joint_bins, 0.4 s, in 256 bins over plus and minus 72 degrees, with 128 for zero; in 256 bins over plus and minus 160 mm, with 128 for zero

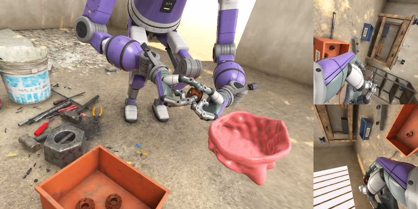R joints 35 24 -39 114 -70 -28 -142, 536 -37 462, 69 64 34, 66 -38 -64, 11, tips 19 28 123, 18 63 123, 7 46 63, -10 42 57. L joints 46 17 -23 90 116 -43 42, 528 -24 447, 4 -86 51, -67 35 65, 15, tips 17 -27 124, 15 -69 125, 7 -45 63, -10 -43 55. Torso joints 19. Camera 881 -257 652, -80 29 -52, 24 96 16

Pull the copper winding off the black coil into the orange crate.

128 127 128 127 127 128 129 51 125 124 129 126 131 129 127 127 134 128 127 133 128 128 128 128 128 128 128 1 128 128 128 128 128 128 128 128 128 128 128 128 128
